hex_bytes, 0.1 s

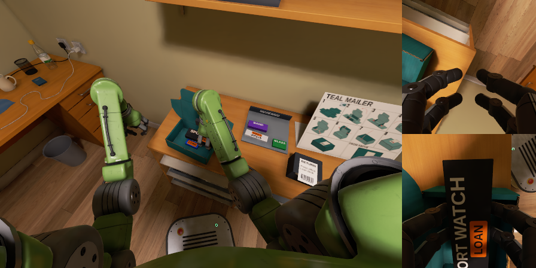R 36 597 375, 7 100 3, -42 6 -91, 44, tips 18 -29 146, 18 31 146, -18 31 146, -18 -29 146. L -280 541 392, -1 98 18, -100 0 -3, 17, tips 18 16 147, 18 -16 146, -18 -16 147, -18 16 146. Base. Camera 1474, 0 83 56, 100 0 0

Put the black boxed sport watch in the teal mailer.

6E17EB80A7BE7D582FC428008008008008008008008008008008008008028047FF800800800DD6800800800800800800800800800800800800800800800
